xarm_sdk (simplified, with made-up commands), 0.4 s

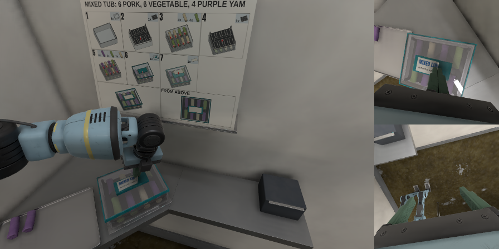R 329 -362 1023, 0 0 -100, 0 -100 0, 110. L 501 277 918, 1 36 -93, 67 -69 -26, 0. Base. Head 14 35. Camera 172 21 1385, 80 20 -57, 24 -97 0
right.set_servo_cartesian([328.5, -362.1, 1022.7, -180.0, 0.0, 0.0])
right.set_gripper_position(850)
left.set_servo_cartesian([501.5, 277.4, 918.3, -164.2, -14.3, 39.9])
left.set_gripper_position(0)
base.move(0.0, 0.0, 0.0)
head.move(13.9, 35.0)

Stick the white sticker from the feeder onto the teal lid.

left.set_servo_cartesian([501.5, 277.5, 913.9, -164.2, -14.3, 39.9])
